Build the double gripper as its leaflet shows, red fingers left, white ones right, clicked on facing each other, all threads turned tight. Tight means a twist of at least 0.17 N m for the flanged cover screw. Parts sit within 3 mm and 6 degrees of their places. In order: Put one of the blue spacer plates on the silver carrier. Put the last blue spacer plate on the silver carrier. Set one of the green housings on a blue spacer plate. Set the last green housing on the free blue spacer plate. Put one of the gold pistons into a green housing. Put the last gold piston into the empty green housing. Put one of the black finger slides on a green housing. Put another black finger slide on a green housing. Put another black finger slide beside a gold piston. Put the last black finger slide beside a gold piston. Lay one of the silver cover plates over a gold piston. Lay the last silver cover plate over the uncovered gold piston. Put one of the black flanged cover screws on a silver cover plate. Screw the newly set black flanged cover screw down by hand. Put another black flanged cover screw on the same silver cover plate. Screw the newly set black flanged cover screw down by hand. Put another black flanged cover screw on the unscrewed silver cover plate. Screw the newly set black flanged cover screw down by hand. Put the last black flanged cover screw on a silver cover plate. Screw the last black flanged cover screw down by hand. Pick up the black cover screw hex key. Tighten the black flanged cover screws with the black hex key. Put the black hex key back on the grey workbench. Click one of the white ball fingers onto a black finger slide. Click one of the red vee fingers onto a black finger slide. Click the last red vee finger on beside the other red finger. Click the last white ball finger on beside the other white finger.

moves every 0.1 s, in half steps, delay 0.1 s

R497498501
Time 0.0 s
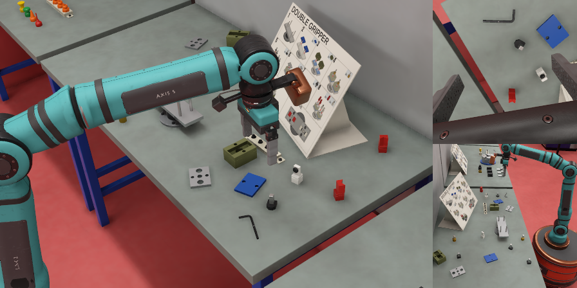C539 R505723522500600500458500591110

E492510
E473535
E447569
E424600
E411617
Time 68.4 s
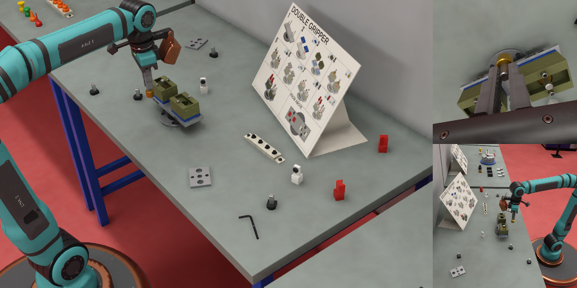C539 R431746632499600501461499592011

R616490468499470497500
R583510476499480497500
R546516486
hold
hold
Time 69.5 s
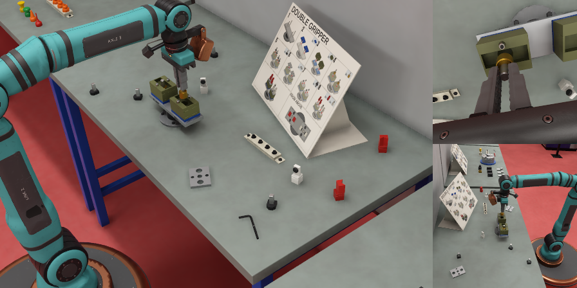C539 R453746627500600500443500582011

R498516499
R498516499
R498516499
R498516499
R498516499
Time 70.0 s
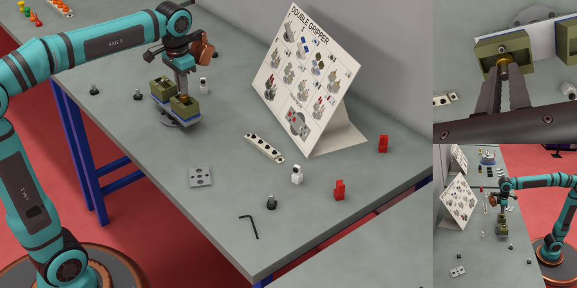C539 R453750627500600500443500582011

R498516499
hold
hold
hold
hold
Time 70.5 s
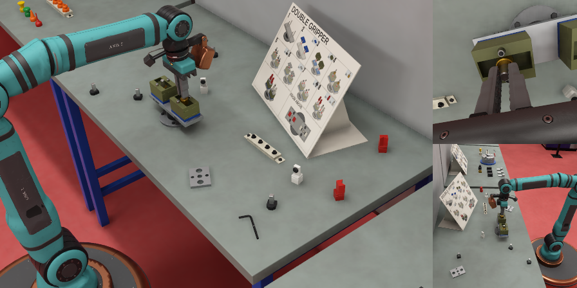C539 R453752627500600500443500582011

R498510499
R498522499
R498528499
R498522499
R498512499
hold
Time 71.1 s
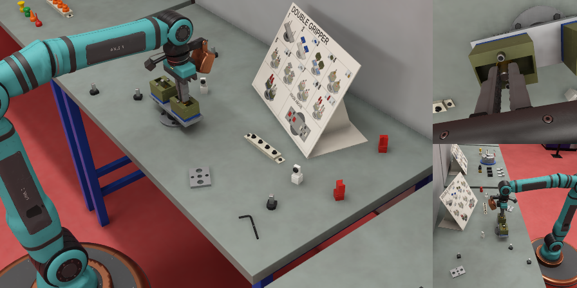C539 R453756627500600500443500582011

hold
R498500499500500500510
R498500499500500500508
hold
hold
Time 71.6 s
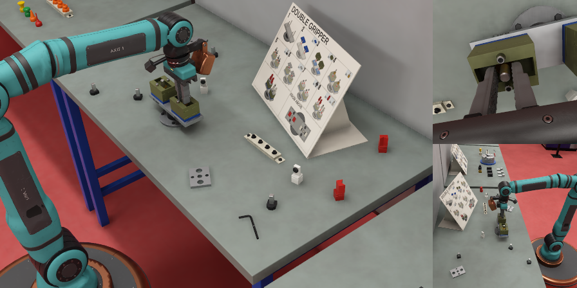C539 R453757627501600500443500582019

R498494499
R498478499
R499458504
R504450529
R512454564500498500514
R520472606500496500500
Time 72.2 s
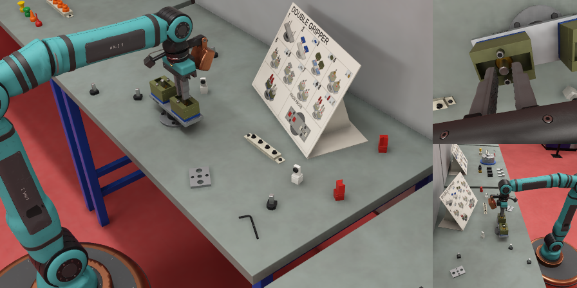C539 R453752628501600500443500582019

R526486639500492500500
R529498657500492500500
R529504666502490501500
R530510666502492501500
R531512666502492501500
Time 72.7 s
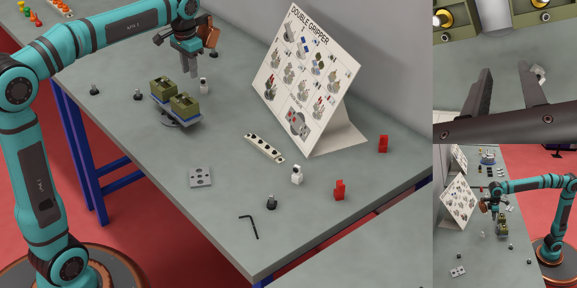C539 R459749654501600499440501580033

R531514666502492501500
R529514666503490500500
R530516666501490498500
R529516665501490498500
R530518665500492500500
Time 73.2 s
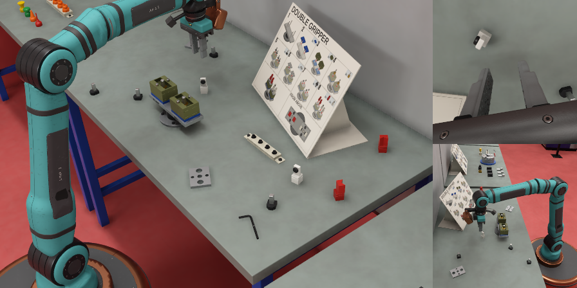C539 R465752687500600500435500576033

R532522664502492501500
R531530660501492501500
R530540650503492500500
R523548618
R516548579501496499500
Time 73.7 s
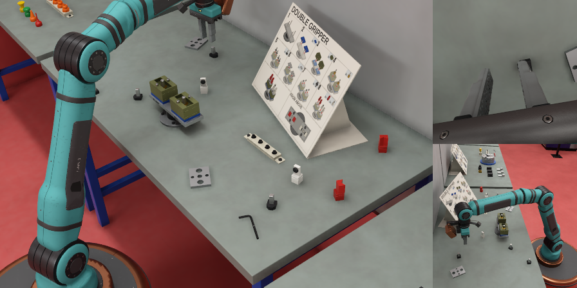C539 R471758720500600499431500572033

R506534540
hold
hold
hold
hold
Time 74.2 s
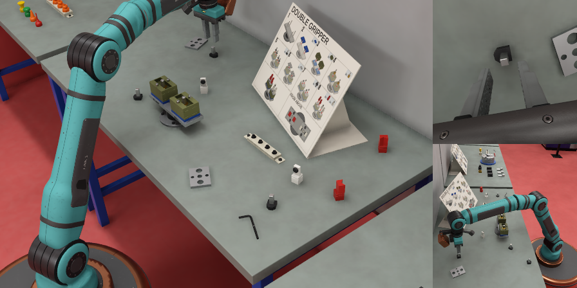C539 R473765731501600500429501571033

hold
hold
R501496496
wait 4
R500518497
R500538497501502501500
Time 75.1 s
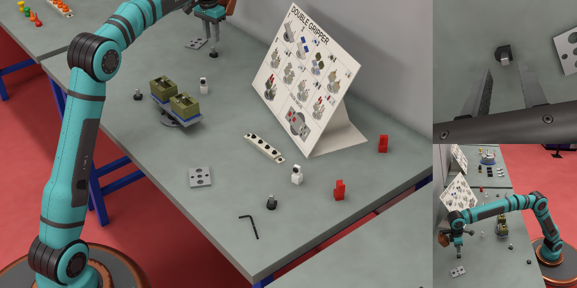C539 R473765731501600500429501571033

R500548497
R500544497
R500532497500502500500
R499522499
R499512499
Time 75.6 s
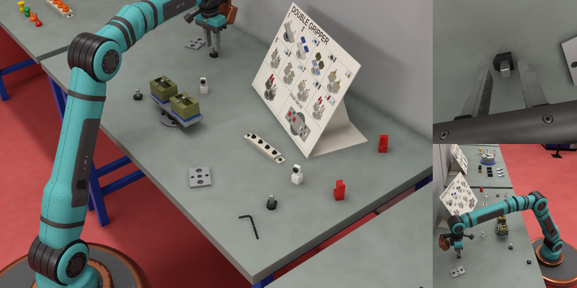C539 R473773731500600500430500572033

hold
hold
R500496497500500500467
hold
hold
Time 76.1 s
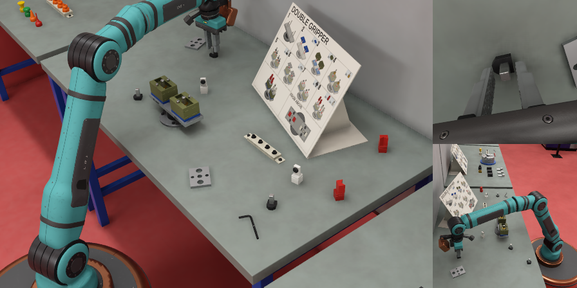C539 R473775731500600500430500572016

hold
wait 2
R500480497
R497460494
R491434483
R481418465501502499500
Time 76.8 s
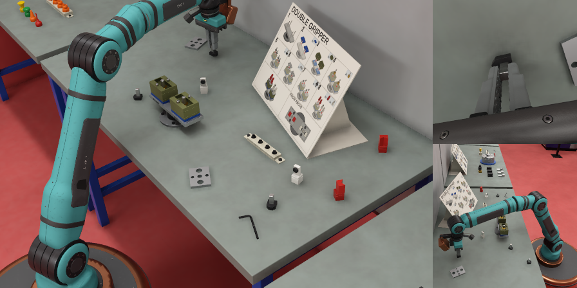C539 R473772731500600500430500572010

R464412431500504500500
R447414402500508500500
R433422379500508500500
R426432368500510500500
R423442362500508500500
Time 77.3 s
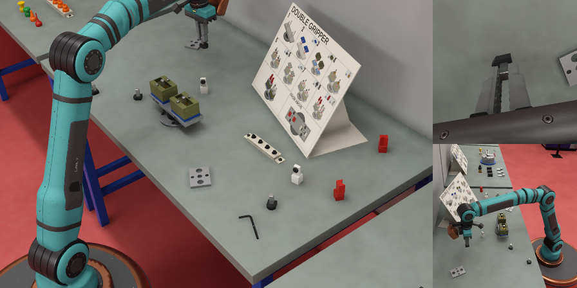C539 R465756715500600500433500574010

R424450360500510500500
R421452358499508502500
R421456358499510502500
R422458359499510502500
R423464356500510500500
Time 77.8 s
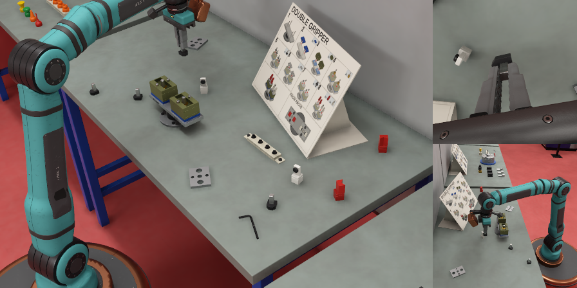C539 R449746687500600500438500579010

R422474356500508500500
R425486361500508500500
R437502387
R453514417
R473516454
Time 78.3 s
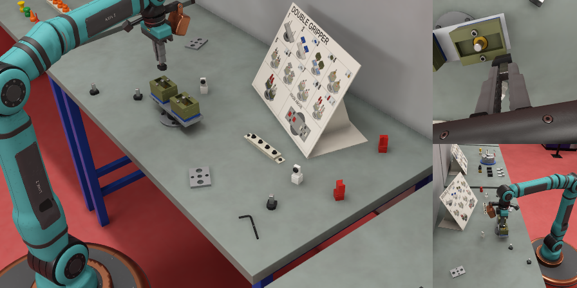C539 R435743661500600501443500582010

hold
hold
hold
R500496497500502500500
hold
hold
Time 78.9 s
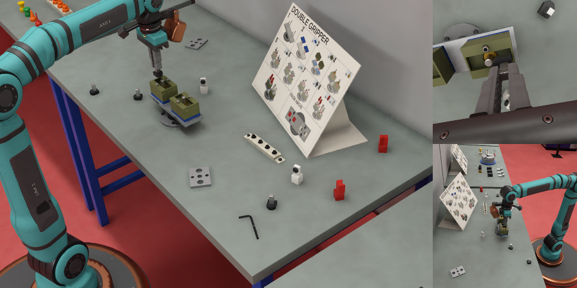C539 R432745657500600500443500582010

hold
R497504498505500493500
R497512498509500487500
R496518495511500484500
R496518495511500484500
R498518496508500488500
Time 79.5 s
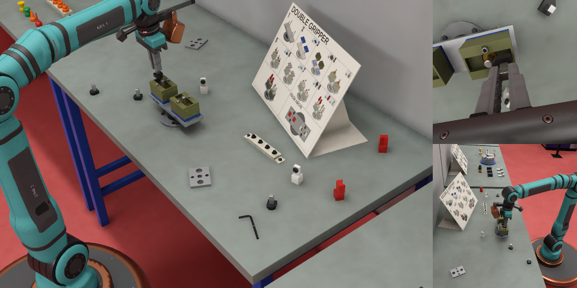C539 R432747657505600503443500582010

R498514496
R498510496
R498504496500500500500
R498502499494500508500
R500502500489500516500
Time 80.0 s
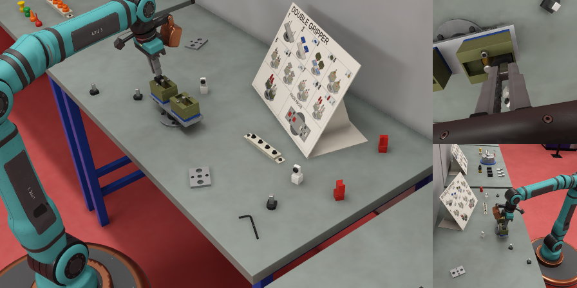C539 R432750656510599507443500582010

R502502501489500516500
R500500500492500512500
R499498497
hold
hold
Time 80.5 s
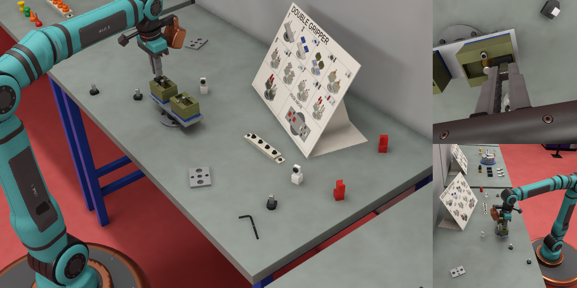C539 R432751657502600501443500582010

hold
R498504499499500502500
R500508500498500503500
R500512500
R500510500
R498506499
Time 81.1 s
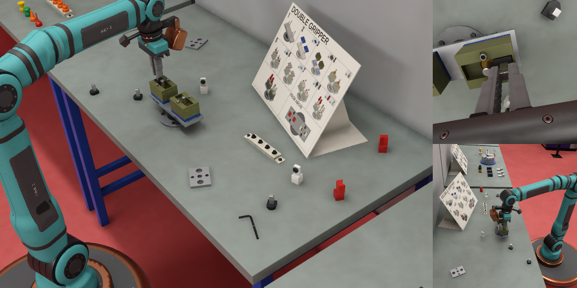C539 R432752657500600500443500582010

hold
hold
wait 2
R499500497500500500510
R499500497500500500504
hold
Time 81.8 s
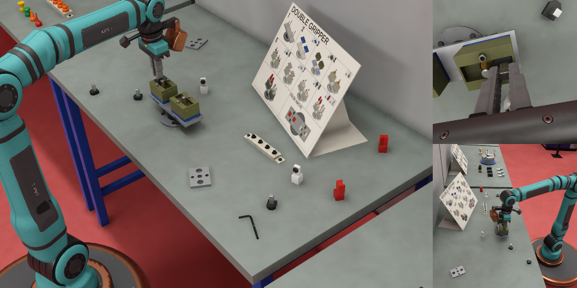C539 R432753657500600500443500582020

R498498499
R498494499
R498478499
R502460494
R516452470500498500500
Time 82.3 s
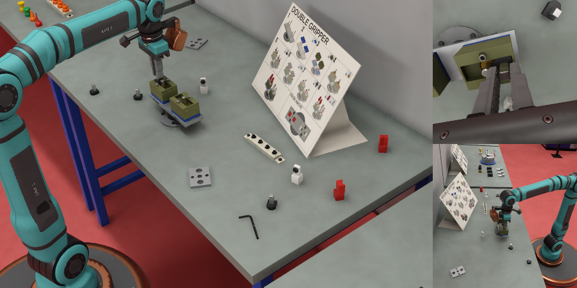C539 R432752657500600500443500582014

R535454442500496500519
R559470404500490500500
R575482379500484500500
R586494362500478500500
R590502357500476500500
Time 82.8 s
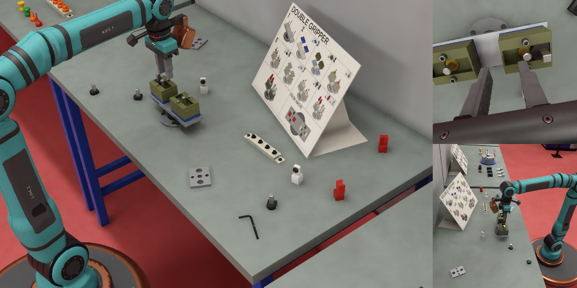C539 R442745642500600500439500579033

R591506355498476499500
R590510356498476499500
R590512355499478499500
R589514355499476499500
R591516355499476499500
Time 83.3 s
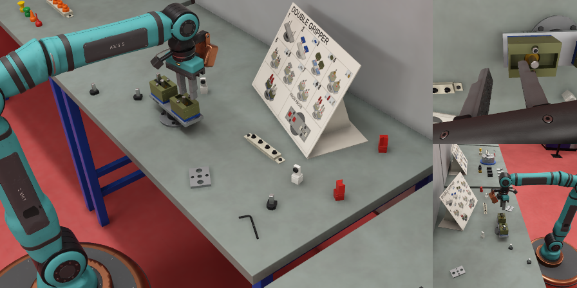C539 R460747614499600501427499568033

R590518355499476499500
R591520356499476498500
R590520356498476497500
R589520355496476498500
R589520354496476498500
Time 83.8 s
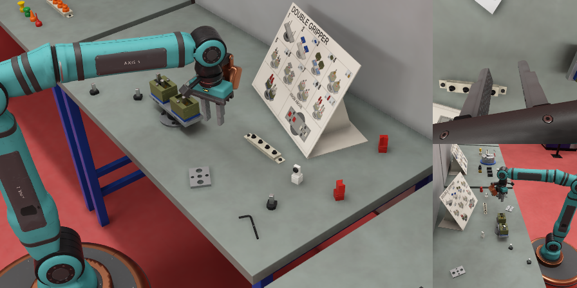C539 R478751586500600501417499555033

R590520355497476499500
R591518355499476498500
R590520357499476498500
R589524357497478499500
R587532360497478499500
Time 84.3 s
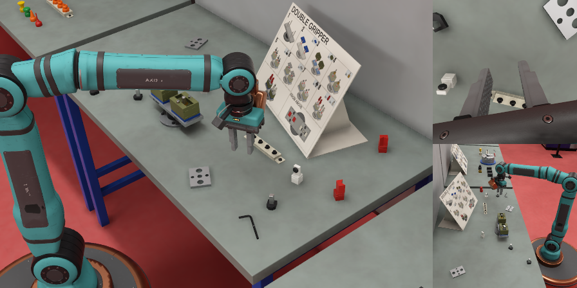C539 R496755557500600501409499541033

R582542367497478499500
R566550395
R544552427
R522538463497496499500
R508520485
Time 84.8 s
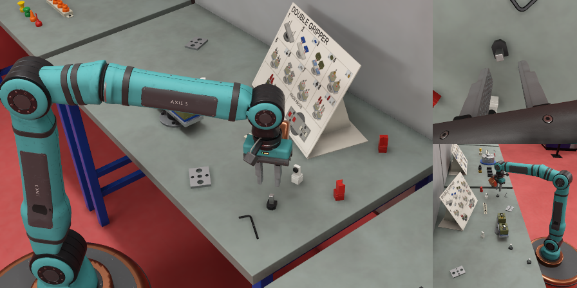C539 R510764535500600501405500530033

hold
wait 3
R498498501
R497498503
hold
R497498503
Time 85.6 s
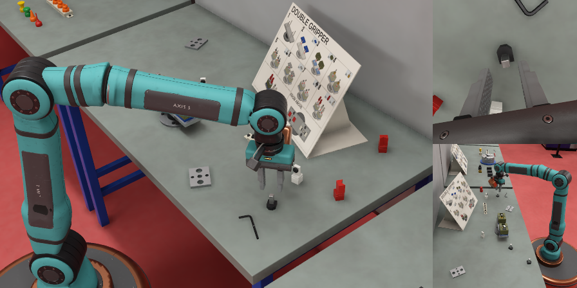C539 R511766534500600500404500530033

hold
hold
R496518501
R496536501
R498548501
R498544501
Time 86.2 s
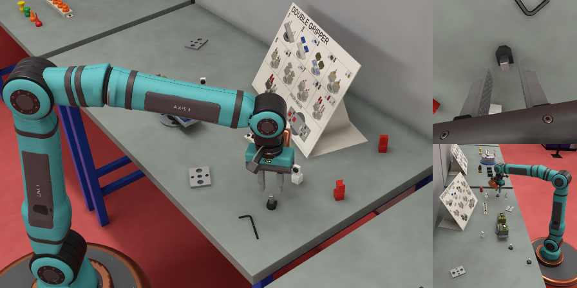C539 R511769534500600500404500530033

R498534501
R496524501
hold
R498504501
hold
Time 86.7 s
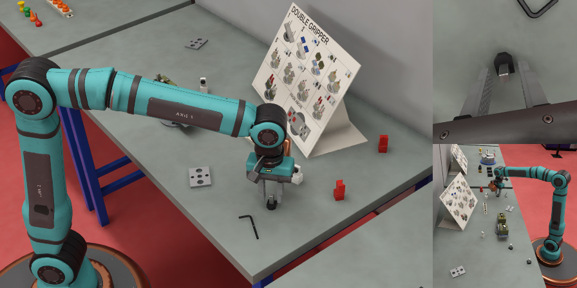C539 R511776534500600500404500530033

R498498501500500500467
hold
hold
hold
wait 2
R498480501
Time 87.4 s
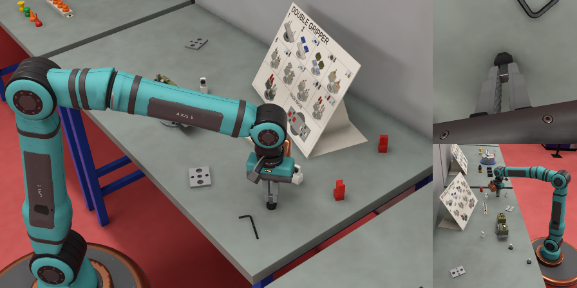C539 R511776534500600500404500530010

R495464504500504500500
R479456527500522500500
R462458558500542500500
R439462595500568500500
R425460618500584500500
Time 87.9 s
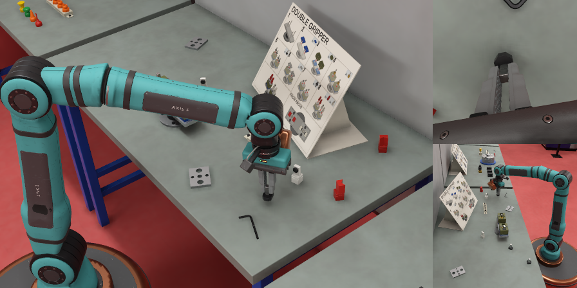C539 R508770539500600500409500542010

R417460630502594499500
R415460633502596499500
R412460635501598499500
R413458636500600500500
R413458636502600501500
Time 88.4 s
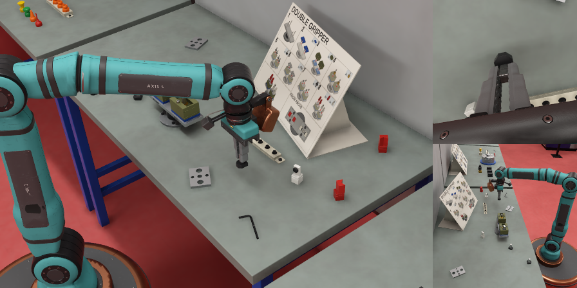C539 R492763565500600499453501588010

R413458637502600501500
R414460636502598501500
R415460636502598500500
R414460636502600500500
R414460637502600500500
